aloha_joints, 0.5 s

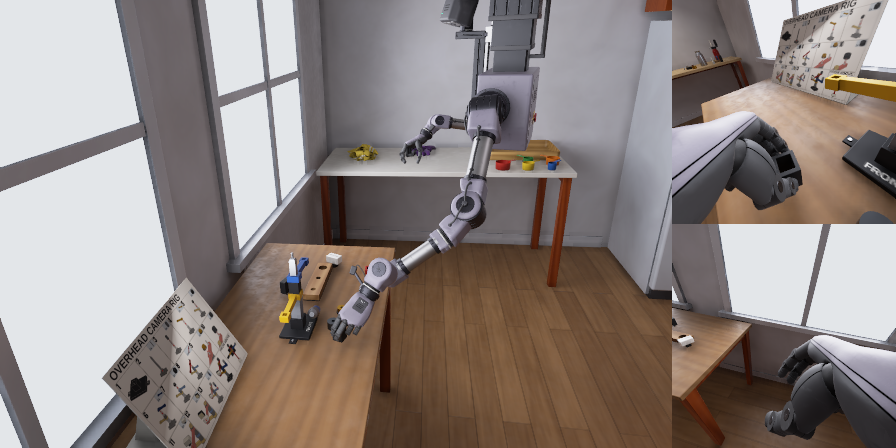R joints -5 56 116 74 -58 18, 460 -352 299, -8 46 -88, 99 17 0, 48, tips 15 16 124, 23 78 126, 5 79 125, -11 40 66, -27 38 59. L joints -8 43 52 4 -23 105, 339 749 64, 42 -3 -91, -7 -100 0, 26, tips 14 -27 124, 22 -68 125, 5 -68 125, -12 -41 58, -27 -38 54. Torso joints 654. Base. Camera -196 1803 897, 42 -83 -38, -90 -43 -5
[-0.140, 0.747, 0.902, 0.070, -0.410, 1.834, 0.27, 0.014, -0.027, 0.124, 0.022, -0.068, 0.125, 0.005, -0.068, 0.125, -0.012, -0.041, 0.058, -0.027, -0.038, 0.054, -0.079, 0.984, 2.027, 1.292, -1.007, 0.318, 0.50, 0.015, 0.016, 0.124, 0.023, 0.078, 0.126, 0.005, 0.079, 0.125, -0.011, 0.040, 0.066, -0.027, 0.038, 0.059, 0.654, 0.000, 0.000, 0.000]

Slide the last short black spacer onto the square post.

[-0.197, 0.785, 0.993, 0.099, -0.457, 1.863, 0.11, 0.019, -0.056, 0.113, 0.021, -0.053, 0.121, 0.005, -0.053, 0.119, -0.012, -0.042, 0.056, -0.027, -0.040, 0.051, -0.079, 0.983, 2.027, 1.291, -1.007, 0.318, 0.50, 0.015, 0.015, 0.124, 0.024, 0.078, 0.126, 0.005, 0.079, 0.125, -0.011, 0.040, 0.066, -0.027, 0.038, 0.059, 0.654, 0.000, 0.000, 0.000]
